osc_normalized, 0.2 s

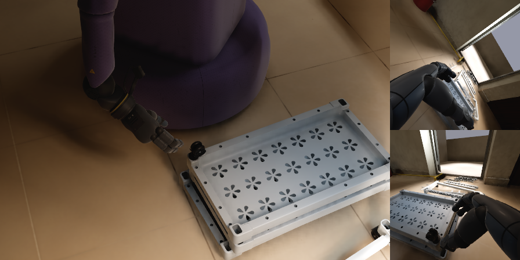R 191 -454 242, 43 49 -76, 75 -66 0, 60, tips 17 2 106, 26 78 107, 7 78 107. L 427 118 454, -10 -99 -8, -91 6 41, 83, tips 17 11 104, 26 -92 107, 7 -92 107. Camera 566 -1206 1236, -25 60 -76, 91 41 2

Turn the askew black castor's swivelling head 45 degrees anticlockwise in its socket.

done
